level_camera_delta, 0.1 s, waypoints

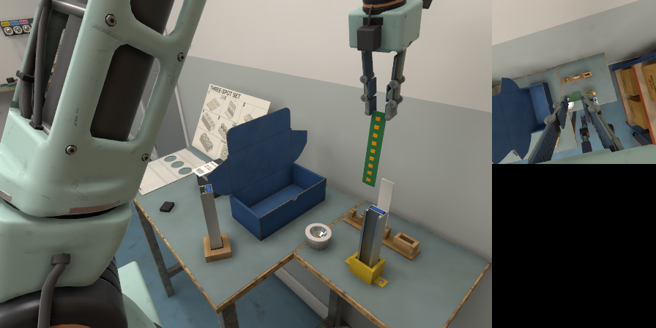R 249 214 551, 16 98 13, 61 0 -79, 30. Base. Camera 602, -5 51 86, 100 9 0

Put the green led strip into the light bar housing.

R491486454502500496470 B500500500
